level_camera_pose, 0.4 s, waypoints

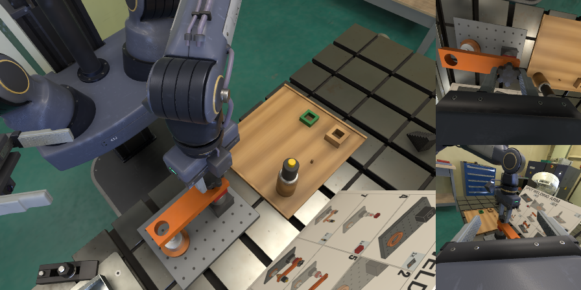R -264 340 190, 99 7 15, 16 -27 -95, 110. L -58 468 223, 0 100 0, 69 -1 72, 41. Camera 625, -8 85 52, 100 10 0
R434585298599507515516473405110 L486617306500600500569499572041

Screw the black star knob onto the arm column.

L486617306500600501600500491031
